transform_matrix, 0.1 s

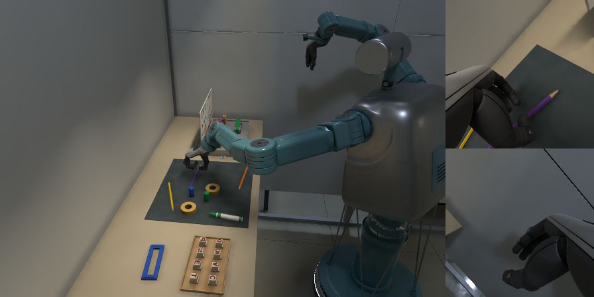R 521 -60 361, 0 0 -100, 81 -58 0, 29, tips 15 25 125, 21 69 125, 4 69 125. L 573 535 19, -1 0 -100, -76 -65 1, 8, tips 18 -30 106, 18 -64 107, 6 -43 74. Base. Camera -389 1133 776, 69 -53 -50, -61 -79 -1
right matrix: 0.580 0.815 0.003 0.521 0.815 -0.580 0.000 -0.060 0.002 0.002 -1.000 0.361; gripper: 0.029; thumb: 0.015 0.025 0.125; index: 0.021 0.069 0.125; middle: 0.004 0.069 0.125
left matrix: 0.645 -0.764 -0.010 0.573 -0.764 -0.645 0.001 0.535 -0.007 0.007 -1.000 0.019; gripper: 0.008; thumb: 0.018 -0.030 0.106; index: 0.018 -0.064 0.107; middle: 0.006 -0.043 0.074
base: 0.000 0.000 0.000

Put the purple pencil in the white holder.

right matrix: 0.580 0.815 0.002 0.521 0.815 -0.580 0.001 -0.060 0.002 0.001 -1.000 0.361; index: 0.021 0.070 0.125
left matrix: 0.646 -0.763 -0.007 0.573 -0.764 -0.646 0.001 0.534 -0.005 0.005 -1.000 0.004; index: 0.017 -0.064 0.107; middle: 0.006 -0.043 0.075
